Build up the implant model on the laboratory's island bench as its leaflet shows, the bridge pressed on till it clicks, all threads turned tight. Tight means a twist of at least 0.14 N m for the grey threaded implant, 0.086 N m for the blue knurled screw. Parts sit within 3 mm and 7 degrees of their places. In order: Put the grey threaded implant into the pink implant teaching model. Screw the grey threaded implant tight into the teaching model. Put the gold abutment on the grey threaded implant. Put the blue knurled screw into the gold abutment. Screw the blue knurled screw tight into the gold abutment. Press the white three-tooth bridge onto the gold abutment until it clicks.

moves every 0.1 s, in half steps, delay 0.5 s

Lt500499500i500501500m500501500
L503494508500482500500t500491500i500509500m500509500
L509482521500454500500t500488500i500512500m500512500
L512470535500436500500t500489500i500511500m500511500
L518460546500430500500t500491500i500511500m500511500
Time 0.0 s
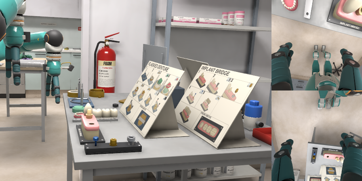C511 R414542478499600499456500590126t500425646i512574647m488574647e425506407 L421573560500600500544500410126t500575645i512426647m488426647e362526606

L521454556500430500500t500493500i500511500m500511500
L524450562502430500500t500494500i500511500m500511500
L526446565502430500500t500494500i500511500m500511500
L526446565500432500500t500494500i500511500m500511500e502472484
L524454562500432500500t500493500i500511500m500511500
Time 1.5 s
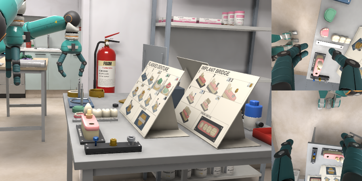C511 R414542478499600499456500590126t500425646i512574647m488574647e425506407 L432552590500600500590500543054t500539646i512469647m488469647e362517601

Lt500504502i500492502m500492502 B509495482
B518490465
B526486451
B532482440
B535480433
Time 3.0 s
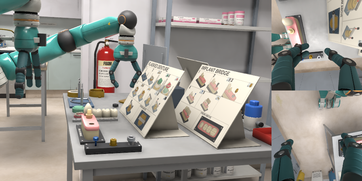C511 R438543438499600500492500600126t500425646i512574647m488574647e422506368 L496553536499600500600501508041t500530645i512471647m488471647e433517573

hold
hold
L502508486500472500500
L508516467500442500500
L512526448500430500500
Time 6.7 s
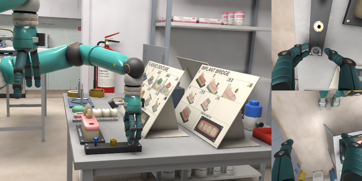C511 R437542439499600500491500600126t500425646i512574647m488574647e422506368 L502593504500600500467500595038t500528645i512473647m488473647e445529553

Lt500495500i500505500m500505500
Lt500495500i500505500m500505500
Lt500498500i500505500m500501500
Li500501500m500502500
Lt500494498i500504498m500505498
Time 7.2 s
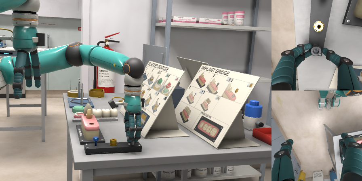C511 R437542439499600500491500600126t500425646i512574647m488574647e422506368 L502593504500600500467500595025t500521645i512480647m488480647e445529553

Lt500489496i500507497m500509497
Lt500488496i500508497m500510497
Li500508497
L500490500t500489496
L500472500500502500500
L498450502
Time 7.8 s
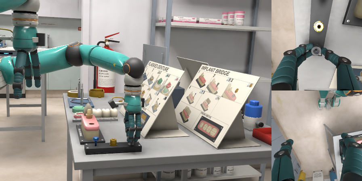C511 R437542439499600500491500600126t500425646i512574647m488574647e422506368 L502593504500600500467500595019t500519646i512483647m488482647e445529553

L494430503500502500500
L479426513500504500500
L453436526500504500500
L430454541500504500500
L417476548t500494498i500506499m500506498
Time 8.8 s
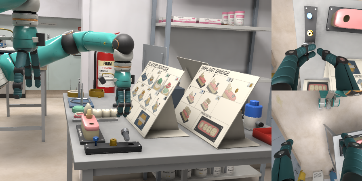C511 R437542439499600500491500600126t500425646i512574647m488574647e422506368 L488573512501600500471500596000t500508642i512491644m488491644e436517567

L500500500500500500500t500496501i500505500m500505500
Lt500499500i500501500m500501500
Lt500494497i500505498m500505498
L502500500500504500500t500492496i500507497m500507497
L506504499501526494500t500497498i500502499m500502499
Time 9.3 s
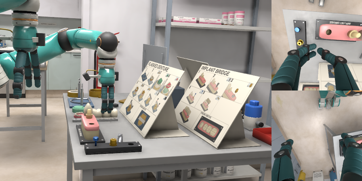C511 R437543438499600500491500600126t500425646i512574647m488574647e422506368 L479573518500600500473500596000t500508646i512492647m488493647e431516576

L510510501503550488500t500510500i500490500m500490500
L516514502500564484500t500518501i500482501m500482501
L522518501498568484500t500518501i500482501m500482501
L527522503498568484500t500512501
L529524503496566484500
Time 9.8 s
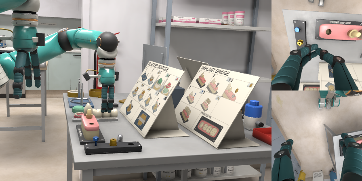C511 R437542438499600500491500600126t500425646i512574647m488574647e422506368 L479573518502600500480500598000t500505644i512496646m488496646e431516576

L531524502492568487500
L529524503490566487500e497530523
L529528503490566487500e496528521
L526528501489568489500
L520528498487568490500
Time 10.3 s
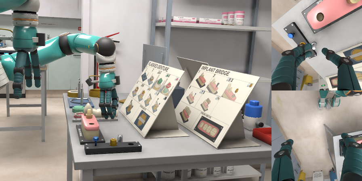C511 R437542439499600500491500600126t500425646i512574647m488574647e422506368 L485578518515599493540500592029t500524645i512478647m488478647e430522581

L513528494487568492500
L507522495485568494500
L503516496485564496500
L500508498490542497500
L500502498496518499500
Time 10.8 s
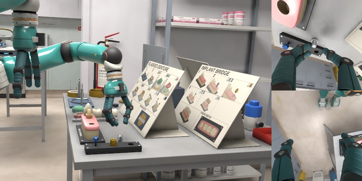C511 R437542439499600500491500600126t500425646i512574647m488574647e422506368 L492585518515595473586501551030t500524645i512477647m488477647e430531586

hold
hold
L500502500
L500506500
L500510498
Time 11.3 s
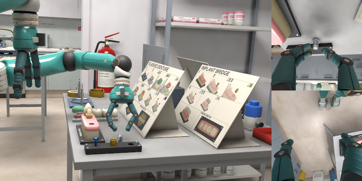C511 R437542439499600500491500600126t500425646i512574647m488574647e422506368 L493588516503591459600500509030t500524645i512477647m488477647e432539586

L500510496
L501510494
L501510496
L501510496
L500510496500502500500
L500512496
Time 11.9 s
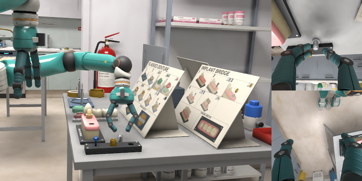C511 R437542439499600500491500600126t500425646i512574647m488574647e422506368 L493590516503591460600500509030t500524645i512477647m488477647e432539586

L500512496
L500510496
L501510496
L501512496
L501510496
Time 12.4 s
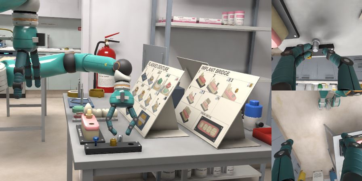C511 R437542439499600500491500600126t500425646i512574647m488574647e422506368 L493593515503591460600500508030t500524645i512477647m488477647e433541585

hold
hold
hold
Lt500495500i500506500m500505500
hold
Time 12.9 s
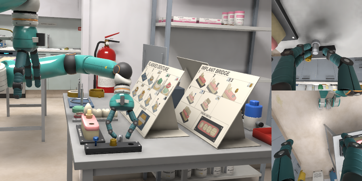C511 R437542439499600500491500600126t500425646i512574647m488574647e422506368 L494596514503591460600500508030t500524645i512477647m488477647e434542585

Lt500495500m500505500
Lt500495500i500506500m500505500
Lt500495500i500506500m500505500
Lt500495500i500506500m500505500
Lt500495500i500506500m500506500
Lt500498499i500502499m500502499
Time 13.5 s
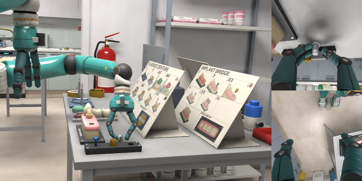C511 R437542439499600500491500600126t500425646i512574647m488574647e422506368 L494596513503591460600500508021t500520645i512482647m488481647e434542585

Lt500493497i500506497m500505497
Lt500489495i500509496m500508496
L500496500510500501500t500487494i500510496m500510496
L498484502532498502500
L499470508553496504500
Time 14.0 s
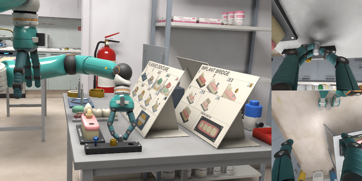C511 R437542439499600500491500600126t500425646i512574647m488574647e422506368 L494596513503591460600500508012t500516646i512487648m488485647e434542585

L500460518561496505500e527434424
L500464534563496506500
L500484548561496507500
L499508557562496509500
L499522561563496508500
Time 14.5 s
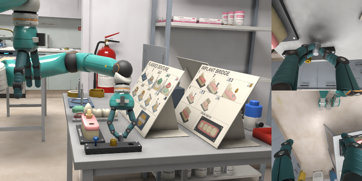C511 R437542439499600500491500600126t500425646i512574647m488574647e422506368 L493593515502598480600500509010t500514645i512489646m488486646e437536578

L499530555563496508500e520502433
L495532545562496509500e518496419
L496530535562496509500e519506407
L497522527562496509500e518518397
L498518516553498508500e513528410
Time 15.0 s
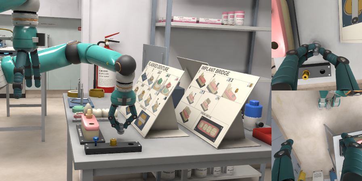C511 R437543439499600500491500600126t500425646i512574647m488574647e422506368 L493591529495593536599500513010t500514645i512489646m488486646e443528561

L499506506529500505500
L498504502508500501500
hold
hold
L500500498
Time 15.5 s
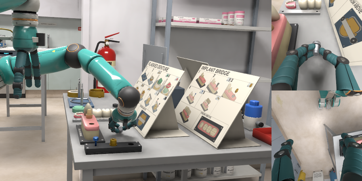C511 R437542438499600500491500600126t500425646i512574647m488574647e422506368 L492597539486560579599500517010t500514645i512489646m488486646e448531537

hold
L500500498
hold
hold
hold
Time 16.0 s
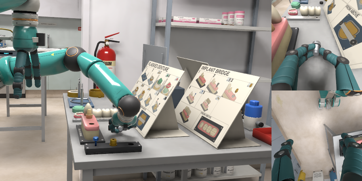C511 R437542439499600500491500600126t500425646i512574647m488574647e422506368 L492597539486557581599500517010t500514645i512489646m488486646e448532536

hold
L500502500
L500504500
L500506500
L500506500
L500504500
L500504500
L500504500
L500506500
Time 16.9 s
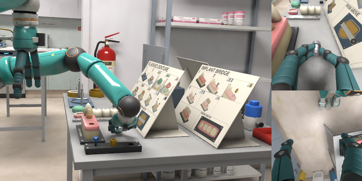C511 R437542439499600500491500600126t500425646i512574647m488574647e422506368 L492598539486557581599500517010t500514645i512489646m488486646e448533535

L500506500
L500500500
hold
hold
hold
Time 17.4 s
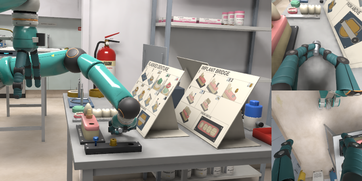C511 R437542438499600500491500600126t500425646i512574647m488574647e422506368 L492599539486557581599500517010t500514645i512489646m488486646e448533535

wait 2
Lt500496498i500500499m500502499
Lt500506499i500496499m500496499
Lt500504498
Lt500505498i500496499m500496499
Lt500507500i500495499m500495499
Lt500511502i500494501m500493501
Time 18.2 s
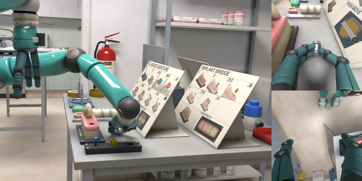C511 R437542439499600500491500600126t500425646i512574647m488574647e422506368 L492599539486557581599500517010t500514645i512488646m488485646e448533535

Lt500512502i500492501m500492501
Lt500510502i500492502m500492502
Li500492501m500494501
Li500492501
Lt500502500i500493500
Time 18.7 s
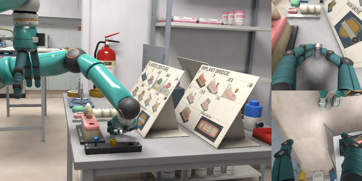C511 R437542439499600500491500600126t500425646i512574647m488574647e422506368 L492599539486557581599500517029t500525644i512481645m488478646e448533535

hold
hold
Li500499500
hold
L500500502
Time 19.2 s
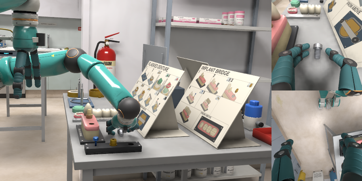C511 R437542439499600500491500600126t500425646i512574647m488574647e422506368 L492599539486557581599500517045t500533645i512471647m488471647e448533535

hold
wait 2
L501494496
L501486492
L502476486
L502470482
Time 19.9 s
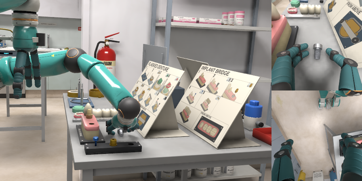C511 R437542439499600500491500600126t500425646i512574647m488574647e422506368 L492599539486557581599500517047t500534645i512469646m488471647e448533535

L504466479
L504468481
L502474486
L501482490
L501490496
hold
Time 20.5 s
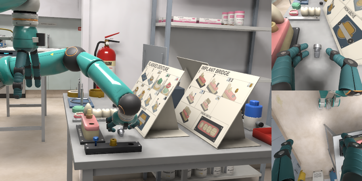C511 R437542439499600500491500600126t500425646i512574647m488574647e422506368 L492593536486557581599500517047t500534645i512469646m488471647e448531533

hold
hold
L499498510474494499500t500495500i500505500m500503500
L498496520445488499500
L498494532433486498500t500495500
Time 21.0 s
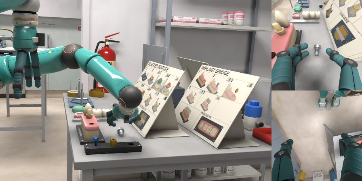C511 R437542439499600500491500600126t500425646i512574647m488574647e422506368 L493588533486557581599500517047t500534645i512469646m488471647e447529531

L497498541433486498500t500498500i500501500m500502500
L497500545433484496500t500494499i500504499m500505499
L498500547433484494500t500498500i500501500m500502500
L496500547434484490500t500499500m500499500
L494502549434486490500
